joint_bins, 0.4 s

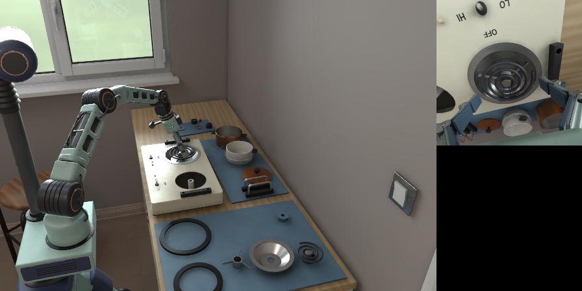R joints -64 52 -19 64 -1 53 54, 495 516 98, 34 0 -94, -1 100 0, 138. Torso joints 352. Base. Camera 253 -1064 1009, 22 84 -49, 97 -25 0

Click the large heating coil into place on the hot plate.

128 128 128 127 128 129 128 254 128 128 128 128
